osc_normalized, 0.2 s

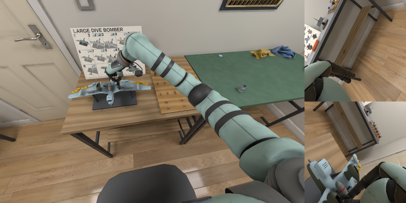R 551 74 995, 25 6 -97, 1 100 6, 0, tips 13 32 104, 14 46 105, 5 37 53. L 147 556 903, -21 -1 -98, -15 -99 5, 81, tips 13 10 103, 18 -89 104, 3 -90 105. Base. Camera 148 -13 1339, 59 -13 -80, -18 -98 3

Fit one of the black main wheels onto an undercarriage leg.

[0.001, 0.001, -0.022, 0.000, 0.000, 0.000, 1.00, 0.003, 0.006, 0.000, 0.000, 0.000, 0.000, 0.000, 0.004, -0.007, 0.000, 0.000, 0.000, 0.000, 0.000, 0.000, -1.00, 0.000, 0.000, 0.000, 0.000, 0.000, 0.000, 0.000, 0.000, 0.000, 0.000, 0.000, 0.000]
